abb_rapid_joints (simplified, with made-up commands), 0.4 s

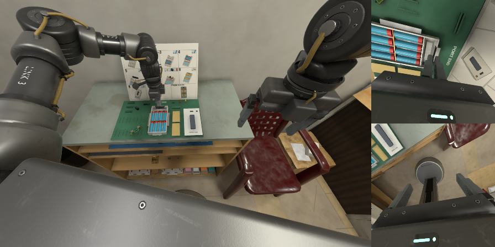R joints 153 21 -118 135 -46 39 -155, 337 -146 1171, 0 0 -100, 0 -100 0, 110. L joints 104 29 -117 91 -69 12 75, 568 262 938, 0 0 -100, 97 24 0, 6. Torso joints 745. Base. Camera 121 15 1431, 57 12 -81, 21 -98 0
T_ROB_R: MoveAbsJ [152.6,21.3,-118.0,135.3,-45.9,39.1,-154.8], v10, fine, tool0;
T_ROB_R: g_MoveTo 110.0;
T_ROB_L: MoveAbsJ [103.6,29.2,-117.5,90.6,-69.1,11.7,74.9], v10, fine, tool0;
T_ROB_L: g_MoveTo 6.2;
Set_torso [745.2];
Set_base [0.0,0.0,0.0];

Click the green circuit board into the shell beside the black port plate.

T_ROB_R: MoveAbsJ [152.6,21.2,-117.9,135.2,-45.9,39.2,-154.8], v10, fine, tool0;
T_ROB_L: MoveAbsJ [106.6,35.9,-120.0,104.9,-67.4,8.0,66.6], v150, fine, tool0;
T_ROB_L: g_MoveTo 57.2;
